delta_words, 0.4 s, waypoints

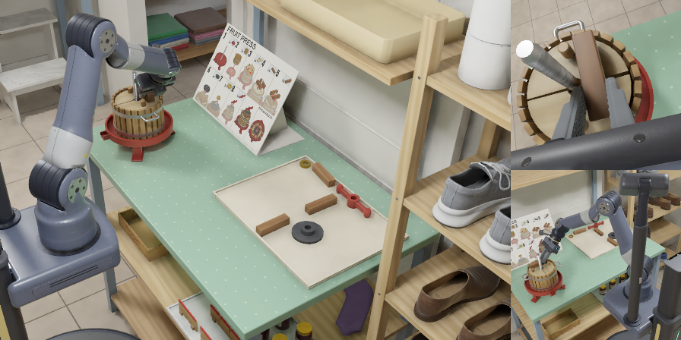R -313 1052 1843, -36 74 56, 84 0 54, 24. Base. Camera 2093, 1 59 81, 100 -2 0

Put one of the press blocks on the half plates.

R down 5 tipaway 0 close 24 B500500500
